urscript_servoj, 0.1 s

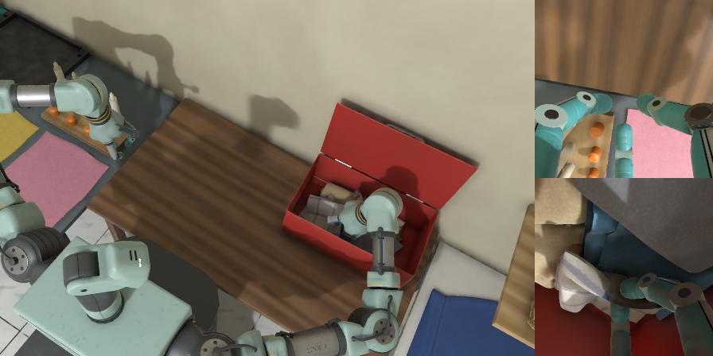R joints 71 49 -56 83 124 -113 -114, 573 -304 54, 12 29 -95, -99 0 -12, 67, tips 0 -109 131, 8 1 141, -8 0 141. L joints 132 66 -123 122 132 -92 116, 413 317 136, 14 -10 -98, -79 -61 -5, 27, tips 0 22 146, 19 -11 147, -18 -10 146. Torso joints 248. Base. Camera -85 -304 1232, 49 18 -85, 49 -87 10
servoj([1.2478, 0.8488, -0.9841, 1.4495, 2.1595, -1.9792, -1.9818]) # right
rq_move(134) # right
set_thumb([0.000, -0.109, 0.131]) # right
set_index([0.008, 0.001, 0.141]) # right
set_middle([-0.008, 0.000, 0.141]) # right
servoj([2.3045, 1.1546, -2.1447, 2.1329, 2.2977, -1.6098, 2.0247]) # left
rq_move(206) # left
set_thumb([0.000, 0.022, 0.146]) # left
set_index([0.019, -0.011, 0.147]) # left
set_middle([-0.018, -0.010, 0.146]) # left
set_torso([0.248])
set_base([0.000, 0.000, 0.0000])

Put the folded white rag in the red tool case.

servoj([1.2077, 0.8656, -0.9465, 1.4262, 2.1631, -1.9447, -2.0548]) # right
rq_move(161) # right
set_index([0.000, 0.000, 0.137]) # right
set_middle([0.001, -0.001, 0.136]) # right
servoj([2.3037, 1.1538, -2.1449, 2.1316, 2.2975, -1.6097, 2.0241]) # left
set_thumb([0.000, 0.022, 0.147]) # left
set_index([0.019, -0.011, 0.146]) # left
set_middle([-0.019, -0.011, 0.146]) # left
